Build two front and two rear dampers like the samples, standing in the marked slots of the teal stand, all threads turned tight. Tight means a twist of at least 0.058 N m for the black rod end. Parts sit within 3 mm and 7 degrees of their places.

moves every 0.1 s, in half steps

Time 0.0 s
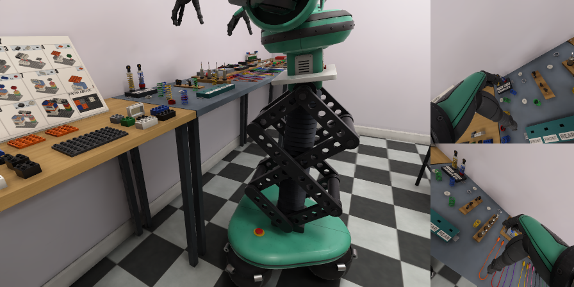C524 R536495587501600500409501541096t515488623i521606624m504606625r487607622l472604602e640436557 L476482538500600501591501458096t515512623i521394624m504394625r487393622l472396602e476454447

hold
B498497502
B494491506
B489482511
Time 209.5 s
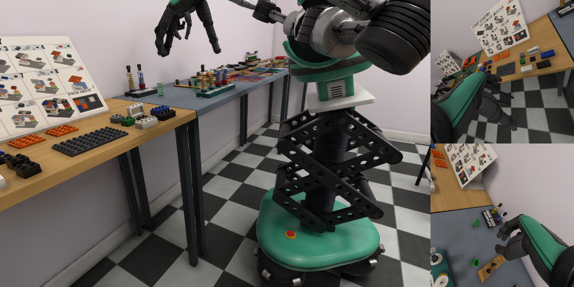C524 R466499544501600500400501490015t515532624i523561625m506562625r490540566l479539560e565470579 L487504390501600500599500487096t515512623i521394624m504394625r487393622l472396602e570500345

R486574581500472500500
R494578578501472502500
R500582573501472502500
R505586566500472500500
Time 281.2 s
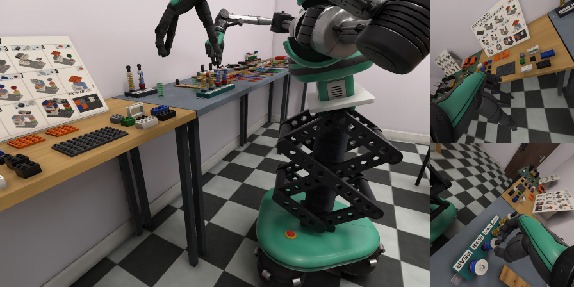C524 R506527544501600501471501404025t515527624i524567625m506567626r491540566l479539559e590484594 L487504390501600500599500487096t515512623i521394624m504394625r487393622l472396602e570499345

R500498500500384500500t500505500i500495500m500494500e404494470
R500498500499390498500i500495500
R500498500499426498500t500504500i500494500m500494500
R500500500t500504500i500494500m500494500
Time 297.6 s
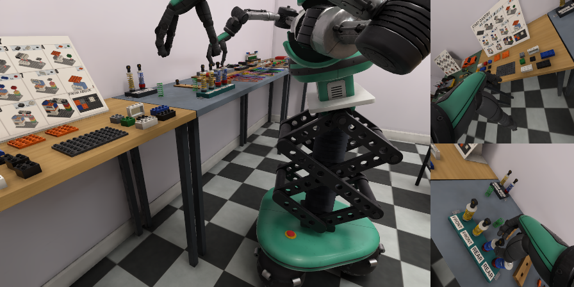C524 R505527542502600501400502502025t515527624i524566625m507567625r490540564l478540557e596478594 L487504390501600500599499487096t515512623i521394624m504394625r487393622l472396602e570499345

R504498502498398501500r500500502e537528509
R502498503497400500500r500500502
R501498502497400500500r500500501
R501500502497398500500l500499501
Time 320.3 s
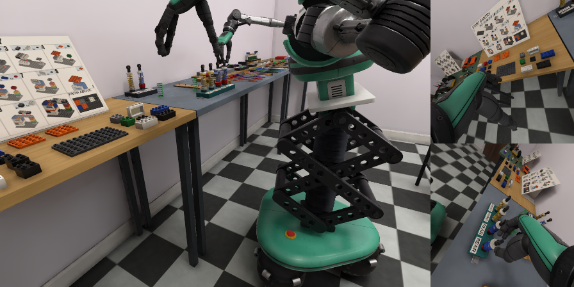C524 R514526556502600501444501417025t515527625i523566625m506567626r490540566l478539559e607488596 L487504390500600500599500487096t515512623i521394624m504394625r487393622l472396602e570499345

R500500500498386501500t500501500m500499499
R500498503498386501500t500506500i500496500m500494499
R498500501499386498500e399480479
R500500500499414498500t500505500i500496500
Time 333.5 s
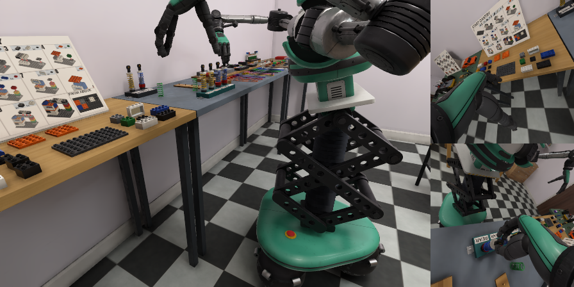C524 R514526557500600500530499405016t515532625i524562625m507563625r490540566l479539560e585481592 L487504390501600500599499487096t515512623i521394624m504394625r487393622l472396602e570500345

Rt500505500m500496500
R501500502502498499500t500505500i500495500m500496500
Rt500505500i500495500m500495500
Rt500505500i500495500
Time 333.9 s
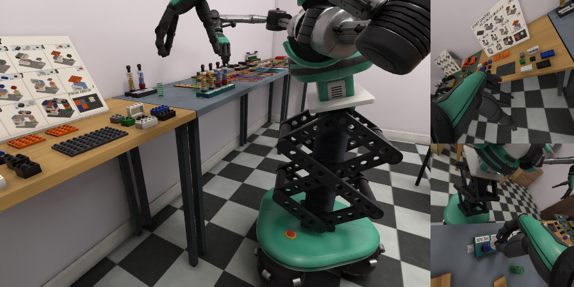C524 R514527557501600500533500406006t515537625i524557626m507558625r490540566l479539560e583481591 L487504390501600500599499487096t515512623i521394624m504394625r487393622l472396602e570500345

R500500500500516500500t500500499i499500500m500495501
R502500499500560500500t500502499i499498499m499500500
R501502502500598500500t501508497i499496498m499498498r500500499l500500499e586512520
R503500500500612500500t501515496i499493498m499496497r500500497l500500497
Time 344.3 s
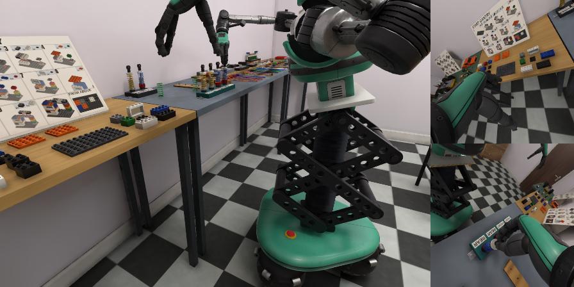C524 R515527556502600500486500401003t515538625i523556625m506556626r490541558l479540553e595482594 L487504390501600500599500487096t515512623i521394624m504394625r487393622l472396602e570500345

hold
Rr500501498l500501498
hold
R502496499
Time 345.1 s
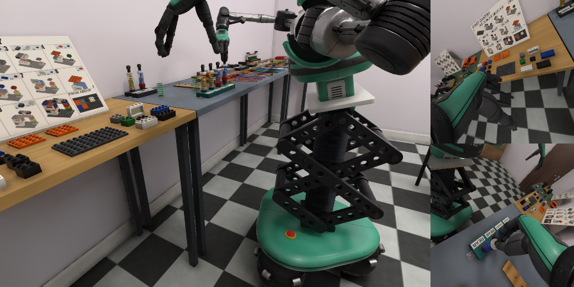C524 R514523556502600500486500401003t515538625i523557625m506556626r490543556l478542551e595482594 L487504390501600500599499487096t515512623i521394624m504394625r487393622l472396602e570500345

R496472501t500504499i500498499m500498499
R493478500t500499500i500501500m500501500
Rt500499500i500501500
Rt500498500i500502500m500502500
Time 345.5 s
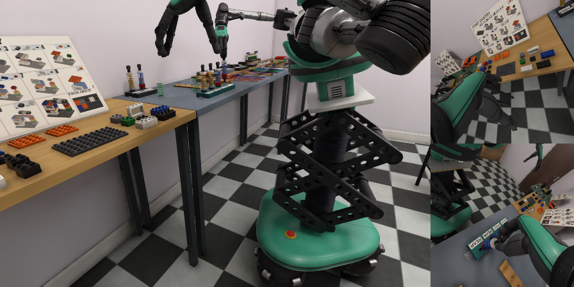C524 R513519556502600500486500401007t515536626i524558625m506557626r490543556l478542551e594480594 L487504390501600500599499487096t515512623i521394624m504394625r487393622l472396602e570500345

Rt500498500i500503500m500502500
Rt500493499i500506500m500506500r500499502l500499501
Rt500490499i500510500m500509499r500499504l501498505
Rt500492499i500507500r500498507l500499503
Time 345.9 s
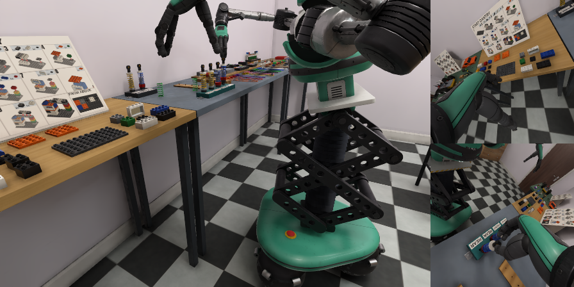C524 R513519557502600500486500401022t515528625i524566625m506565625r490541559l478541554e594480594 L487504390501600500599499487096t515512623i521394624m504394625r487393622l472396602e570500345

Rt500496499i500503500l501498505
Rm500501500r500500504l501499504
Ri500499500r500500502
Rr500500502
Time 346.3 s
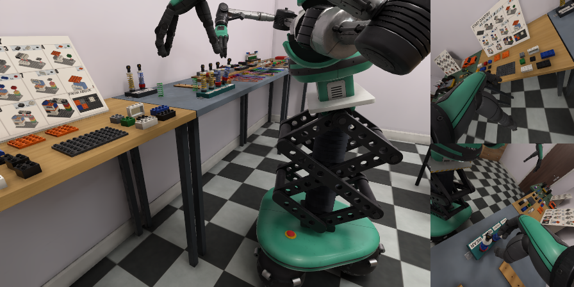C524 R513519557502600500486500401026t515526624i524567625m506567625r490541564l479539558e594480594 L487504390501600500599499487096t515512623i521394624m504394625r487393622l472396602e570500345

Rr500500502l500500502
Rr500500502
hold
hold
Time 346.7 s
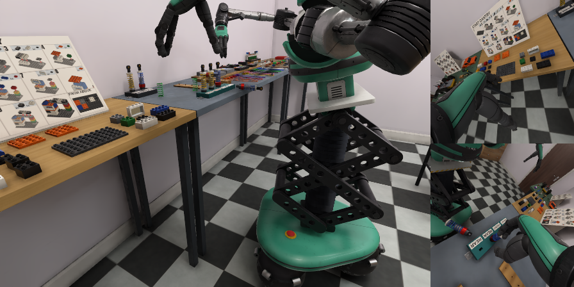C524 R513519557502600500486500401025t515526624i524567625m506567625r490540566l478539560e594480594 L487504390501600500599499487096t515512623i521394624m504394625r487393622l472396602e570500345

hold
hold
hold
hold
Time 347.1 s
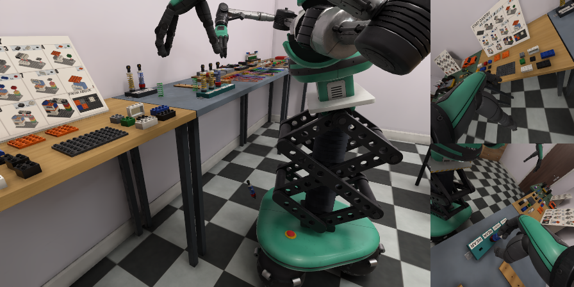C524 R513519557502600500486500401025t515526624i524567625m506567625r490540566l478539560e594480594 L487504390501600500599499487096t515512623i521394624m504394625r487393622l472396602e570500345

hold
hold
hold
hold
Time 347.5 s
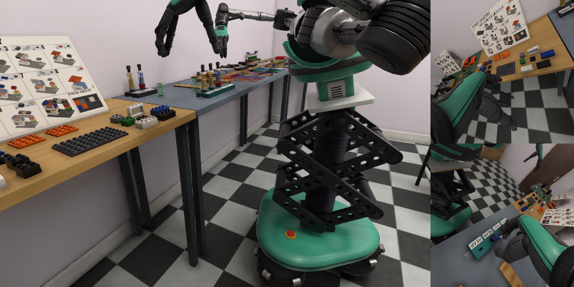C524 R513519557502600500486500401025t515526624i524567625m506567625r490540566l478539560e594480594 L487504390501600500599499487096t515512623i521394624m504394625r487393622l472396602e570500345

R500496500t500499500i500502500m500502500
R500482500t500493500i500507500m500507500
R500468500501502502500t500488500i500512500m500512500
R503464500501510502500t500484500i500516500m500516500
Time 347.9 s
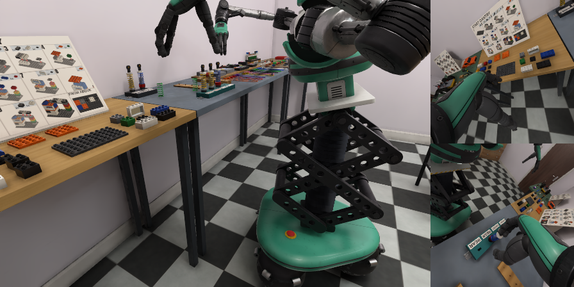C524 R513515557501600500484501401043t515518624i524576625m506576625r490540566l478539560e594480594 L487504390501600500599499487096t515512623i521394624m504394625r487393622l472396602e570500345

R504466502500520500500t500488500
R506474505500530500500
R508484507500534500500t500497500e535500503
R512488509500536500500
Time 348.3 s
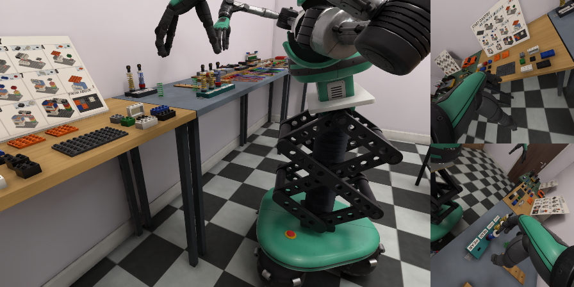C524 R515510558501600500464501407062t515508624i524585625m506585625r490540566l478539560e599479594 L487504390501600500599499487096t515512623i521394624m504394625r487393622l472396602e570500345

R514492509500538500500
R516492511500538500500
R516494511500536500500
R516496511500536500500
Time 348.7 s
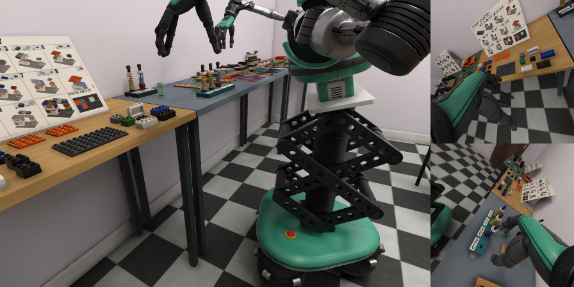C524 R518509560501600500440501420062t515508624i524585625m506585625r490540566l478539560e607483595 L487504390501600500599499487096t515512623i521394624m504394625r487393622l472396602e570500345

R516498511500536500500
R514498512500536500500
R514498512501536502500
R516500511501536502500
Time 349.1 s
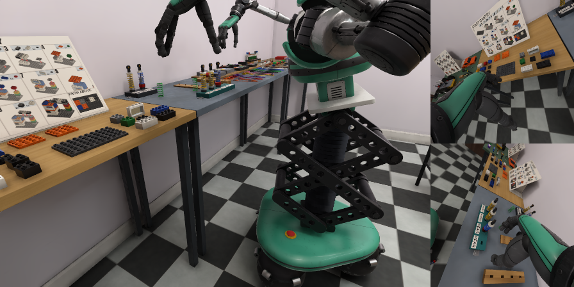C524 R521509562501600500421501439062t515508624i524585625m506585625r490540566l478539560e614487595 L487504390501600500599499487096t515512623i521394624m504394625r487393622l472396602e570500345

R516500511500538500500
R516498511502538499500
R516500511502536499500
R516500511500536500500
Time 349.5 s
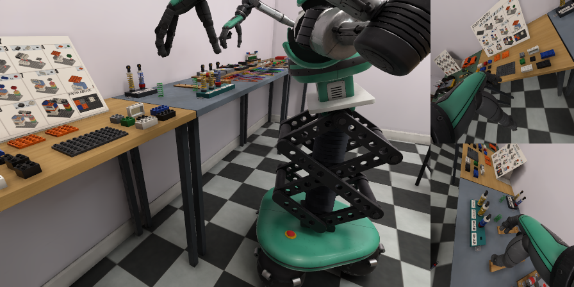C524 R524509564501600500407501462062t515508624i524585625m506585625r490540566l478539560e620492595 L487504390501600500599499487096t515512623i521394624m504394625r487393622l472396602e570500345

R514500512500536500500
R514500512500536500500
R516502511500536500500
R516502511500536500500
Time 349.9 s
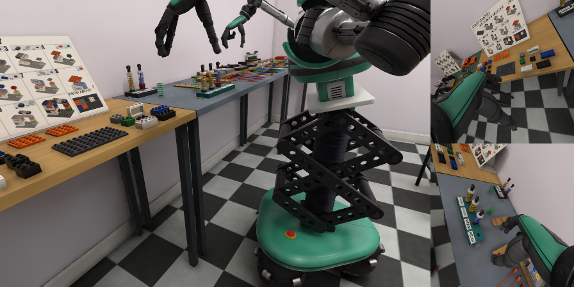C524 R527509567501600500401501488062t515508624i524585625m506585625r490540566l478539560e623495594 L487504390501600500599499487096t515512623i521394624m504394625r487393622l472396602e570500345

R514502509502534499500
R509502506502522499500
hold
hold
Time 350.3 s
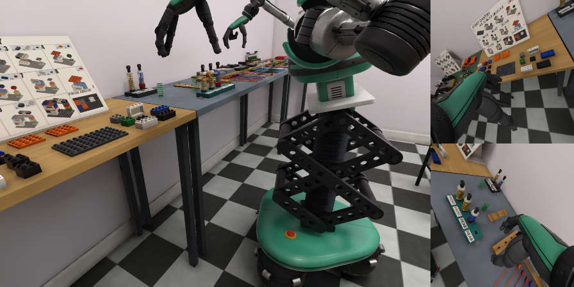C524 R529509568501600500400501501062t515508624i524585625m506585625r490540566l478539560e625496594 L487504390501600500599499487096t515512623i521394624m504394625r487393622l472396602e570500345

hold
R500498500500500500500 B497500500
B488500500
B475500500
B462500501
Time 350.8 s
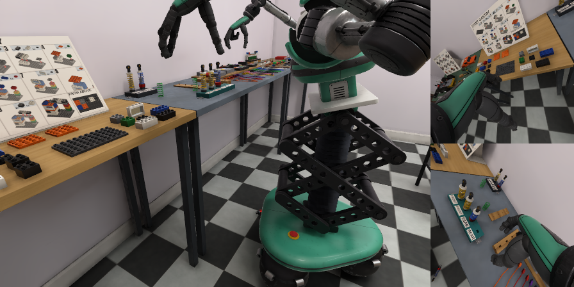C524 R530510567502600500400502502062t515508624i524585625m506585625r490540566l478539560e629496592 L489505390501600500599499487096t515512623i521394624m504394625r487393622l472396602e574500343

B451500501
B443500501
B438500501
B435500501
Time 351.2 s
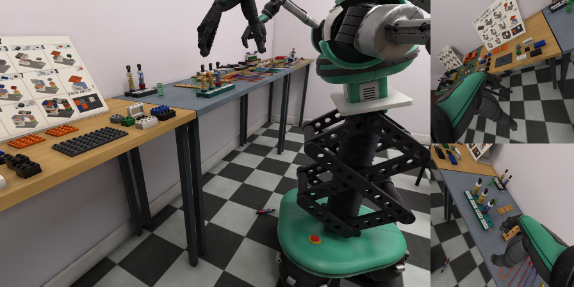C524 R554509559501600500400501501062t515508624i524585625m506585625r490540566l478539560e651496585 L513504381501600500599499488096t515512623i521394624m504394625r487393622l472396602e596500336

B435500501
B437500501
B443500501
B452500501
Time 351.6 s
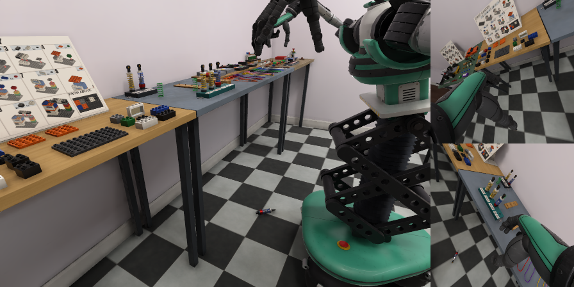C524 R580509550501600501400501501062t515508624i524585625m506585625r490540566l478539560e675496577 L539504372500600500599500488096t515512623i521394624m504394625r487393622l472396602e622500328

B463500501
B475500501
B488500500
hold
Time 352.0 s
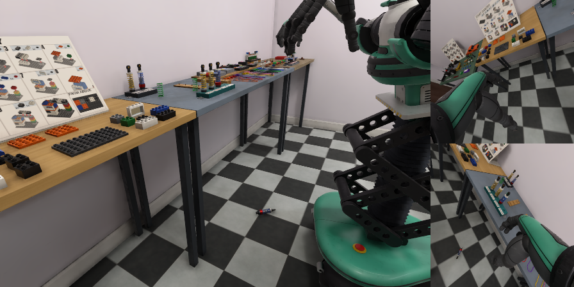C524 R591509547501600501400501501062t515508624i524585625m506585625r490540566l478539560e686496573 L551504369500600500599500488096t515512623i521394624m504394625r487393622l472396602e633500324

hold
hold
hold
hold
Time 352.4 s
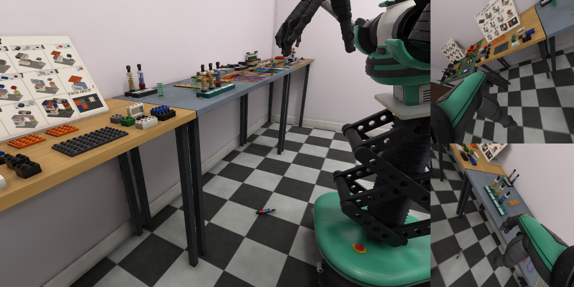C524 R590509547501600500400501501062t515508624i524585625m506585625r490540566l478539560e686496573 L549504369501600500599499488096t515512623i521394624m504394625r487393622l472396602e633500324

hold
hold
hold
R500506500 L500506500
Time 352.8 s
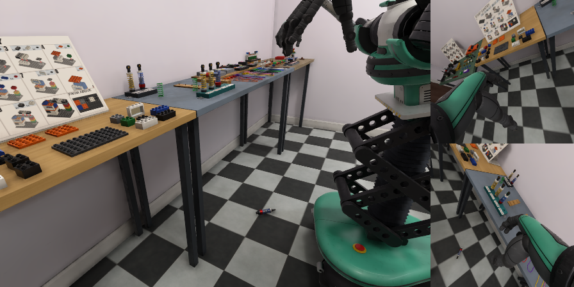C524 R590509547501600500400501501062t515508624i524585625m506585625r490540566l478539560e686496573 L550504369501600500599499488096t515512623i521394624m504394625r487393622l472396602e633500324

R498520501e498516501 L498520501e517494502
R498538501499500498500e498530501 L497536500499500498500e525492506
R497552502e500540500 L496550501e527500509
R496546501e500538500 L496544501e521512511
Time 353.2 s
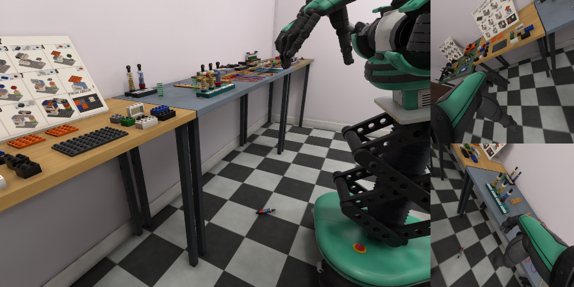C524 R590517547502600500400502501062t515508624i524585625m506585625r490540566l478539560e686502573 L549511369502600499599498488096t515512623i521394624m504394625r487393622l472396602e637499325

R499538498e497540500 L500538500e516522511
R502534499500500500500e496538501 L502534499e511524512
R501532502e496538501 L500534500502500499500e510524513
R500542500e497542500 L500540500e509528516
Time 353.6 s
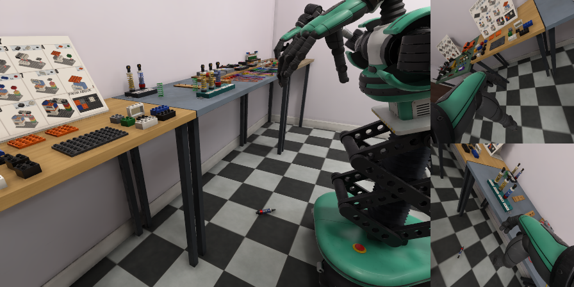C524 R589524547502600500400502501062t515508624i524585625m506585625r490540566l478539560e686510573 L549519369501600499599498488096t515512623i521394624m504394625r487393622l472396602e640504327

R499542498e493546500 L498540501e506536515
R500536500e496544501 L500536500e509538516
R501538502e499542498 L502538499e510538517
R503540500e499544498 L502538499e509540518
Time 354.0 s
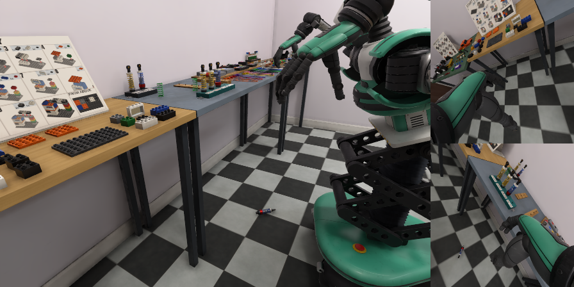C524 R589534547502600500400502501062t515508624i524585625m506585625r490540566l478539560e685519573 L549528369502600500599498488096t515512623i521394624m504394625r487393622l472396602e642511331

R502538499e499544496 L500538500e509544518
R502538499e502540493 L502540499e509548521
R502534499e502540493 L503534498501500502500e509550521
R504522499501500502500e501536492 L504522499e504546519
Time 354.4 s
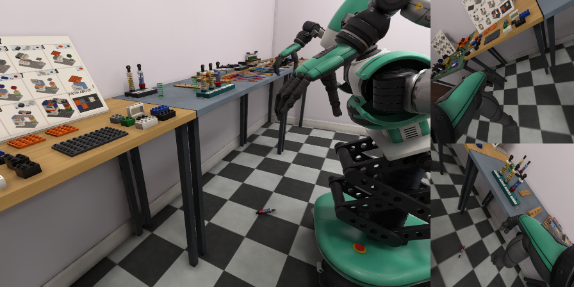C524 R589542547502600500400502501062t515508624i524585625m506585625r490540566l478539560e686528572 L549537369502600500599498488096t515512623i521394624m504394625r487393622l472396602e644521335

R506506498e508512491 L506506498500500503500
R504496499e510494493
Re505488496
hold
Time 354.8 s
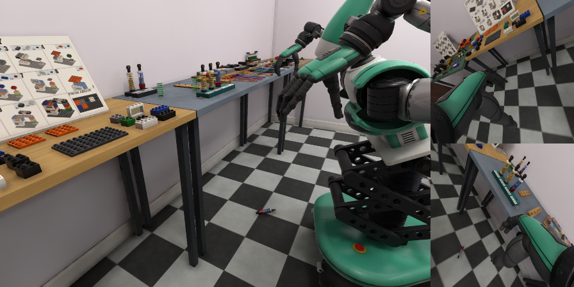C524 R590542547501600501400501501062t515508624i524585625m506585625r490540566l478539560e687529571 L550537369500600500599500488096t515512623i521394624m504394625r487393622l472396602e645525337

hold
L498502501
Rt508504501i500506500m500502501
Rt536524497i501522496m500515501r500497508l501499502
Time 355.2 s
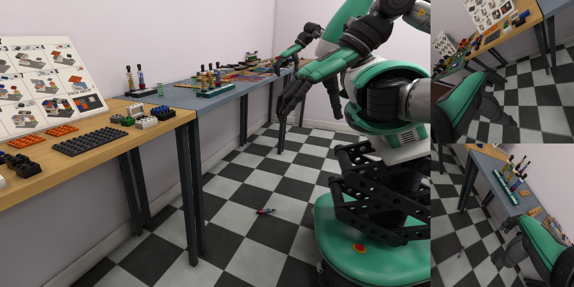C524 R590542547501600501400501501062t517509624i524586625m506586625r490540566l478539560e687529571 L550537369500600500599500488096t515512623i521394624m504394625r487393622l472396602e645524337

Rt553548483i502541486m499538497r498515540l499501518
R500502500t545568465i503547475m498557483r493562552l491528542
Rt509572454i501531481m498545481r493597526l482571532
Rt486553464m499528481r495585494l483577508
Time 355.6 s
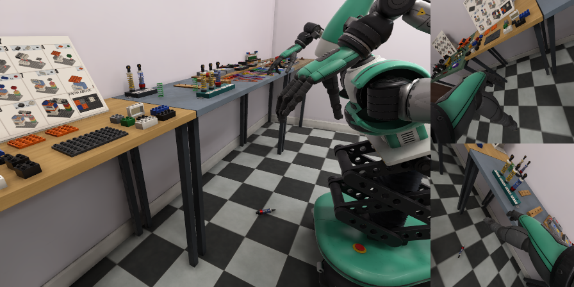C524 R590543547502600501400501501047t574576593i526636604m505641613r484596621l472567603e687529571 L550537369500600500599500488096t515512623i521394624m504394625r487393622l472396602e645524337

Rt482527481i500508492m500511490r499547478l489551487
Rt493508495m500506494r500516487
Rt495501501r500507493l499507494
Rt498500502i501501498
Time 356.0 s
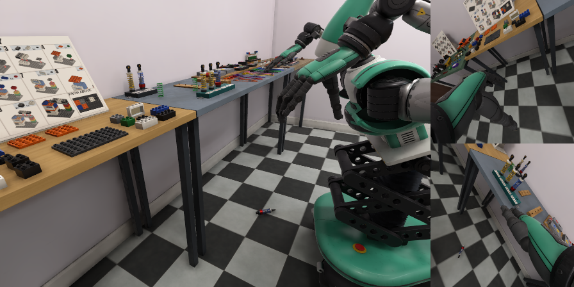C524 R590543547502600501400502501030t558603575i527644597m505653603r483643599l460619589e687529570 L550537369500600500599500488096t515512623i521394624m504394625r487393622l472396602e644524337

Rt503497503i503501499m500502498r499502498
Rt507493506i506502497m501503497r498502498l498501498
Rt510488508i506502497m501503496r496502497l494501497
Rt507491506i505501498m501502497r495502497l492502495
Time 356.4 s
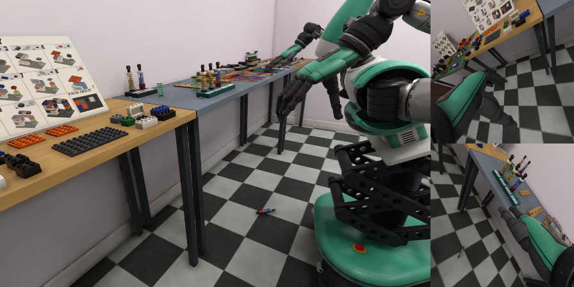C524 R590543547502600501400502501039t562596581i532645594m505656599r481646596l458622586e687529570 L550537369500600500599500488096t515512623i521394624m504394625r487393622l472396602e644524337

Rt505494503l493502496
Rt502497502
Rt500497504
Rt502497502i500499502m500502497r500498503l500499501
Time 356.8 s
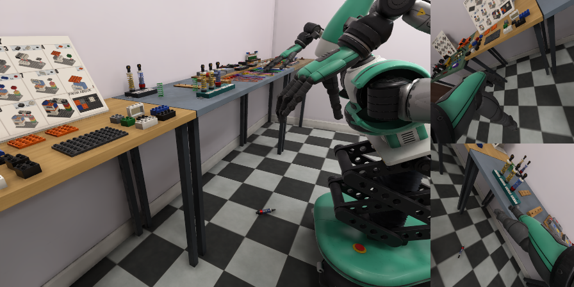C524 R590543547502600501400502501045t567590586i535646593m506654601r477648593l451624582e687529570 L550538369500600500599500488096t515512623i521394624m504394625r487393622l472396602e644524337

R501510502i499496506m500498502r501495506l501496504
R501522504499498498500l501496504
R502544509499498496500l500498503
R501566512501498492500i500502498m500506493r500499502l500498503
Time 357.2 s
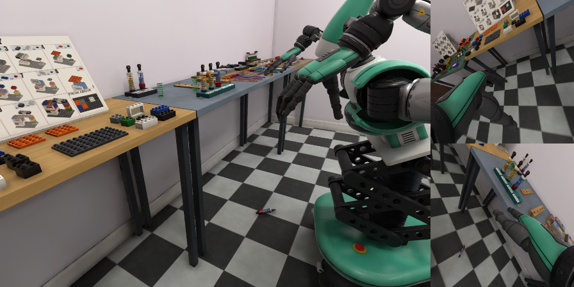C524 R590548548503600500400503500043t568588586i534642599m506649607r478643599l452620586e690529569 L550537369500600500599500488096t515512623i521394624m504394625r487393622l472396602e645524337

R501578514500498490500i500499500m500504496r500501500l500500501
R502578516500498490500m500502497
R502578516501498492500i500499500m500498502
R501578514501496492500i500501498m500499501
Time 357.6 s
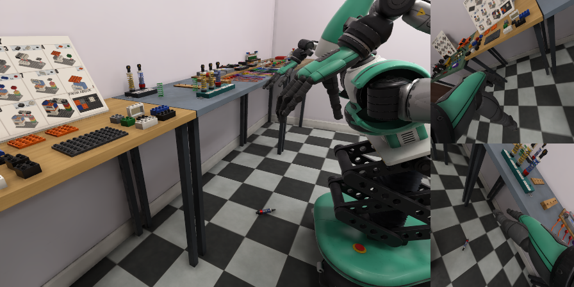C524 R591564551510599500401510498043t568588586i533639602m506652603r478643600l452620587e692526566 L550538369500600500599500488096t515512623i521394624m504394625r487393622l472396602e644524337

R501566512500496493500
R502546509499498496500e497502502
R502524506500500497500
R501508502
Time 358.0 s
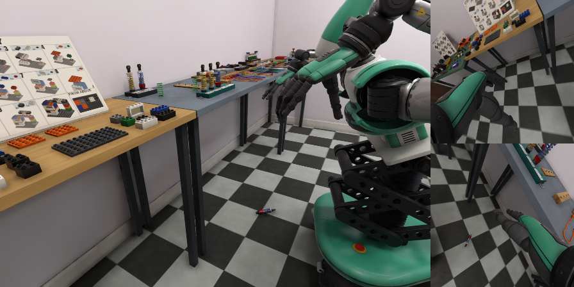C524 R591574553514599500401514496042t568588586i533638603m506652604r478643600l452620587e692526567 L549537369500600500599500488096t515512623i521394624m504394625r487393622l472396602e645524337

R500502500
hold
hold
hold
R501516502500500497500i500502497m500496504
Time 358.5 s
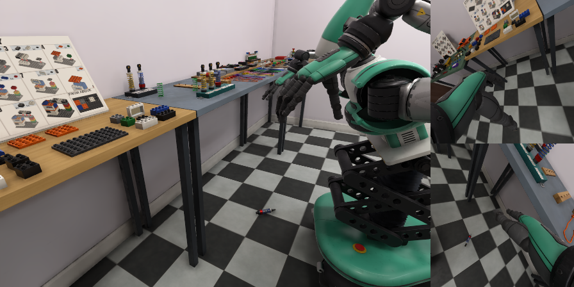C524 R591575553515599500401515497042t568588586i533638603m506652604r478643600l452620587e692526567 L550538369501600500599499488096t515512623i521394624m504394625r487393622l472396602e645524337

R502538506501498494500i500501498m500495505r500499501l500499501
R506566511501496492500m500495505
R505588514502496489500l500499501
R506600515502496486500i500502498r500500499l500498502
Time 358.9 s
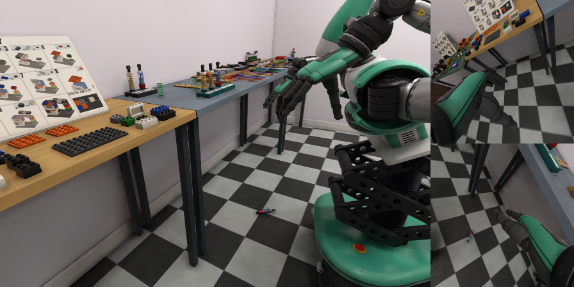C524 R592587555521598501402521495039t568588586i533637604m506647609r478641602l452619588e689526569 L550538369500600500599500488096t515512623i521394624m504394625r487393622l472396602e645524337

R506598515502496486500r500500499l501498502
R506576511502496489500i500501498l501498502
R505550506501496492500r500501498l501498502
R502524503
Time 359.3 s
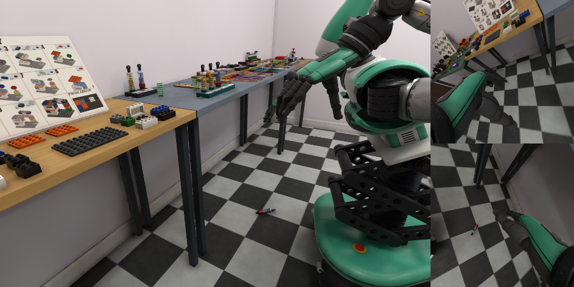C524 R594604557529596502405529492038t568588586i532636605m506646610r478638605l453617591e683528572 L549538369500600500599500488096t515512623i521394624m504394625r487393622l472396602e645524337

Rr500502498
Ri501502497
Rr500502498
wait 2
Rr499506493
Ri501507492l500500499
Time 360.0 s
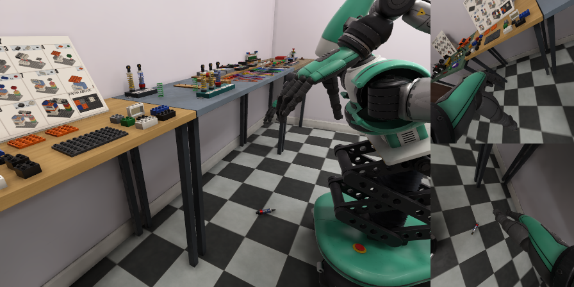C524 R594605557529596503405530492037t568588586i533634606m506646610r478638605l453616591e683528573 L550538369501600500599499488096t515512623i521394624m504394625r487393622l472396602e645524337

Ri501506494m500499501r499504495l500499500
Rt498502499i500503496m500496503r500501499l500498502
Rt497502499i500499501m500494505r500498501l501495505
Rt496502499m500493506r500498501l501494505
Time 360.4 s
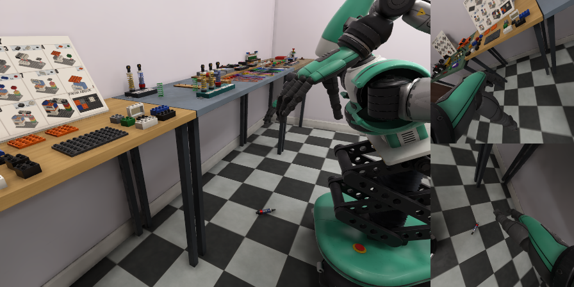C524 R594605557529596503405530492036t567589586i533638602m506643613r478639604l453613593e683528573 L550538369501600500599499488096t515512623i521394624m504394625r487393622l472396602e645524337

R501508502t496502499i499496504m500493506l501496503
R504524505500500497500t495503499i499495504m500492506r500501499l501496503
R505552506501498494500t496503499m500492505r500501499l502495503
R507578510501496492500t497502499i499495504m500493504r500501499l502495503
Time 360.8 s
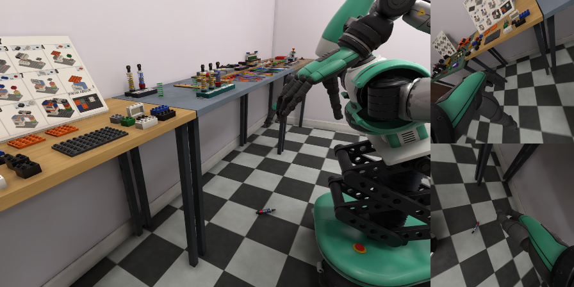C524 R595608558531595503405531492027t562592585i532633607m506634619r479635608l455608597e681529574 L550538369500600500599500488096t515512623i521394624m504394625r487393622l472396602e645524337

R511596512502496489500i499494504m500494503r500501498l501496502
R512602513502496489500m500495502r500502497l501495503
R511588512501496492500t508495502i500501499m500511493r500501499l498507496
R509564508502498493500
